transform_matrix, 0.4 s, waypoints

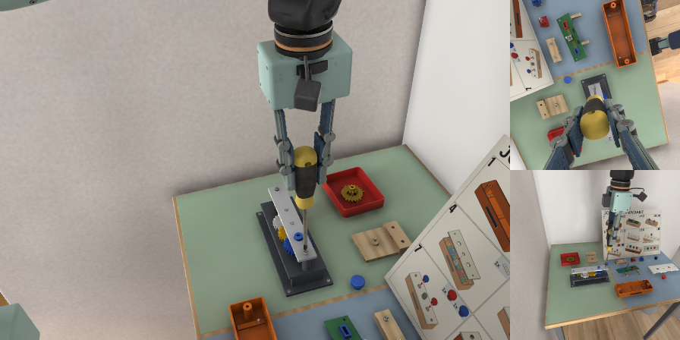R 512 186 252, 0 0 -100, -100 1 0, 31. Base. Camera 362 -263 652, 14 76 -64, 97 -24 -7
matrix: -0.012 -1.000 0.002 0.512 -1.000 0.012 -0.001 0.186 0.001 -0.003 -1.000 0.252; gripper: 0.031
base: 0.000 0.000 0.000

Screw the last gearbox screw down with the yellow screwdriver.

matrix: 0.750 -0.661 0.003 0.512 -0.661 -0.750 0.002 0.184 0.001 -0.003 -1.000 0.252; gripper: 0.026
